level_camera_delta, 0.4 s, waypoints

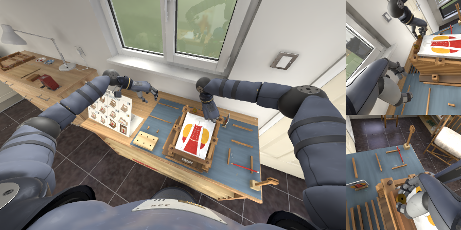R 225 534 415, 16 91 39, 37 31 -88, 19, tips 15 30 124, 24 64 125, 6 64 125, -10 40 61, -21 40 55. L -129 471 480, 26 96 7, -94 26 -22, 40, tips 15 -19 125, 24 -74 126, 6 -75 125, -10 -40 66, -21 -39 59. Base. Head 6 52. Camera 1557, 0 79 61, 100 0 0

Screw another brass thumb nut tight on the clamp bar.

R500501500516587537486t501512497i498492498m500493498r500500497l500501497 L500500500500500500499t501500500i500500500r500500499l500500499
